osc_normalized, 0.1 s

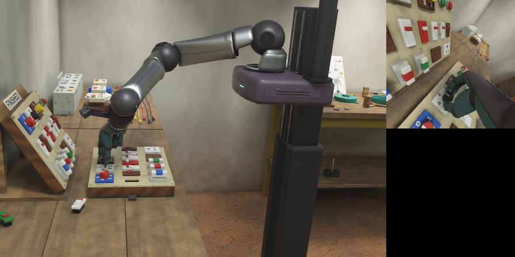R 577 90 79, 7 1 -100, 21 -98 1, 19, tips 15 28 124, 24 62 126, 6 62 125, -10 43 56, -22 42 51. Base. Camera 549 1355 559, -18 -94 -28, -98 17 6

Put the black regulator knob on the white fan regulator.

[0.000, -0.002, -0.016, 0.000, 0.000, 0.000, 0.92, 0.000, 0.000, 0.000, 0.000, 0.000, 0.000, 0.000, 0.000, 0.000, 0.000, 0.000, 0.000, 0.000, 0.000, 0.000, 0.000, 0.000, 0.000]
